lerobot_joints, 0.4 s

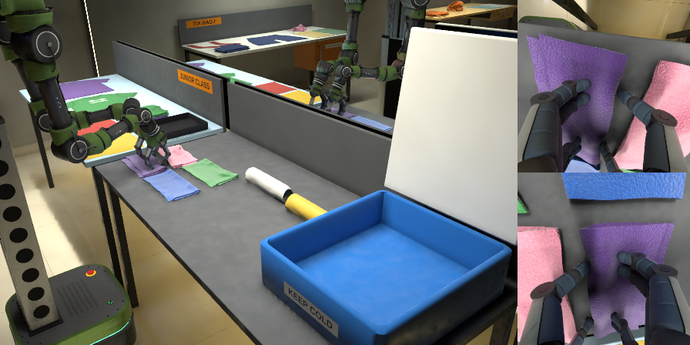R joints -21 0 99 -12 -68 -158, 480 -87 820, -12 0 -99, -99 0 12, 38, tips 0 -28 145, 12 27 146, -12 27 147. L joints -25 5 93 -14 -69 -153, 497 46 820, -13 0 -99, 99 0 -13, 38, tips 0 28 145, 12 -27 147, -12 -26 146. Torso joints 668. Base. Camera -242 -1892 1644, 52 74 -42, 81 -59 -4
{"right_j1.pos": -20.5, "right_j2.pos": -0.3, "right_j3.pos": 99.2, "right_j4.pos": -11.9, "right_j5.pos": -67.7, "right_j6.pos": -157.7, "right_grip.pos": 30, "right_thumb_x.pos": 0.0, "right_thumb_y.pos": -27.8, "right_thumb_z.pos": 145.0, "right_index_x.pos": 11.5, "right_index_y.pos": 26.9, "right_index_z.pos": 146.4, "right_middle_x.pos": -11.5, "right_middle_y.pos": 26.8, "right_middle_z.pos": 146.6, "left_j1.pos": -25.2, "left_j2.pos": 4.8, "left_j3.pos": 93.4, "left_j4.pos": -14.3, "left_j5.pos": -68.6, "left_j6.pos": -153.3, "left_grip.pos": 30, "left_thumb_x.pos": 0.0, "left_thumb_y.pos": 28.1, "left_thumb_z.pos": 145.2, "left_index_x.pos": 11.5, "left_index_y.pos": -26.6, "left_index_z.pos": 146.6, "left_middle_x.pos": -11.5, "left_middle_y.pos": -26.5, "left_middle_z.pos": 146.5, "t1.pos": 668.0, "forward.pos": 0.0, "left.pos": 0.0, "turn_left.pos": 0.0}

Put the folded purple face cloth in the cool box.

{"right_j1.pos": -20.0, "right_j2.pos": 0.8, "right_j3.pos": 97.9, "right_j4.pos": -10.9, "right_j5.pos": -69.6, "right_j6.pos": -158.5, "right_grip.pos": 21, "right_thumb_x.pos": 0.0, "right_thumb_y.pos": -22.5, "right_thumb_z.pos": 145.0, "right_index_x.pos": 11.5, "right_index_y.pos": 20.0, "right_index_z.pos": 146.4, "right_middle_x.pos": -11.5, "right_middle_y.pos": 19.9, "right_middle_z.pos": 146.6, "left_j1.pos": -24.5, "left_j2.pos": 5.7, "left_j3.pos": 92.1, "left_j4.pos": -12.8, "left_j5.pos": -69.4, "left_j6.pos": -154.3, "left_grip.pos": 20, "left_thumb_x.pos": 0.0, "left_thumb_y.pos": 22.2, "left_thumb_z.pos": 145.1, "left_index_x.pos": 11.5, "left_index_y.pos": -19.5, "left_index_z.pos": 146.6, "left_middle_x.pos": -11.5, "left_middle_y.pos": -19.5, "left_middle_z.pos": 146.5, "t1.pos": 667.7, "forward.pos": 0.0, "left.pos": 0.1, "turn_left.pos": 0.0}
